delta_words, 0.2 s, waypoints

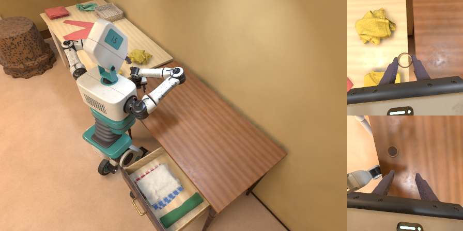R -219 1226 1247, -2 96 29, 95 -8 31, 66. L -337 1176 1559, 32 91 28, 67 0 -74, 43. Base. Camera 2118, 3 77 64, 100 -3 0

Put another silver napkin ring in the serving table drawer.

R left 49 down 16 away 30 tipaway 1 ccw 1 tipright 1 L right 0 cw 1 close 3 B500500501
